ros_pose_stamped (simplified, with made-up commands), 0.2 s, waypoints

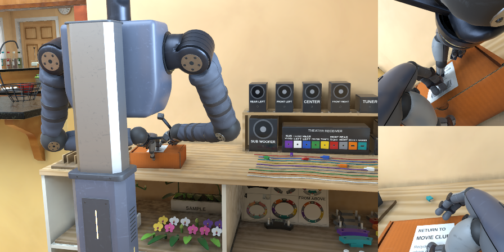R 621 76 92, 32 72 -62, 94 -19 27, 46, tips 14 17 124, 24 77 125, 6 78 125, -9 40 66, -21 39 59. L 519 75 68, 51 5 -86, -85 -10 -51, 42, tips 15 -18 124, 24 -75 125, 6 -75 125, -10 -40 66, -22 -39 60. Base. Camera -1089 -504 479, 95 25 -17, 25 -97 -3
right_pose: {position: {x: 0.6211, y: 0.0757, z: 0.0924}, orientation: {x: -0.658, y: -0.613, z: -0.402, w: 0.171}}
right_gripper: {position: 0.0456}
right_thumb: {thumb_x: 0.0141, thumb_y: 0.0169, thumb_z: 0.1241}
right_index: {index_x: 0.0239, index_y: 0.0774, index_z: 0.1255}
right_middle: {middle_x: 0.0063, middle_y: 0.0776, middle_z: 0.1253}
right_ring: {ring_x: -0.0095, ring_y: 0.0397, ring_z: 0.0656}
right_little: {little_x: -0.0214, little_y: 0.0392, little_z: 0.0593}
left_pose: {position: {x: 0.5188, y: 0.0754, z: 0.0678}, orientation: {x: -0.718, y: 0.643, z: -0.178, w: 0.196}}
left_gripper: {position: 0.0419}
left_thumb: {thumb_x: 0.0152, thumb_y: -0.0183, thumb_z: 0.1244}
left_index: {index_x: 0.0235, index_y: -0.0751, index_z: 0.1252}
left_middle: {middle_x: 0.0059, middle_y: -0.0753, middle_z: 0.1251}
left_ring: {ring_x: -0.0098, ring_y: -0.0403, ring_z: 0.0664}
left_little: {little_x: -0.0217, little_y: -0.0390, little_z: 0.0599}
base: {forward: 0.0000, left: 0.0000, turn_left: 0.000}

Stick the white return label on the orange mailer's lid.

right_pose: {position: {x: 0.6108, y: 0.0731, z: 0.0862}, orientation: {x: -0.658, y: -0.615, z: -0.399, w: 0.169}}
right_gripper: {position: 0.0574}
right_thumb: {thumb_x: 0.0049, thumb_y: 0.0051, thumb_z: 0.1231}
right_index: {index_x: 0.0242, index_y: 0.0777, index_z: 0.1256}
right_middle: {middle_x: 0.0063, middle_y: 0.0777, middle_z: 0.1253}
right_ring: {ring_x: -0.0095, ring_y: 0.0397, ring_z: 0.0657}
right_little: {little_x: -0.0218, little_y: 0.0391, little_z: 0.0594}
left_pose: {position: {x: 0.5197, y: 0.0758, z: 0.0648}, orientation: {x: -0.719, y: 0.644, z: -0.175, w: 0.193}}
left_thumb: {thumb_x: 0.0154, thumb_y: -0.0181, thumb_z: 0.1244}
left_index: {index_x: 0.0235, index_y: -0.0749, index_z: 0.1252}
left_middle: {middle_x: 0.0063, middle_y: -0.0747, middle_z: 0.1253}
left_ring: {ring_x: -0.0098, ring_y: -0.0403, ring_z: 0.0665}
left_little: {little_x: -0.0215, little_y: -0.0390, little_z: 0.0600}
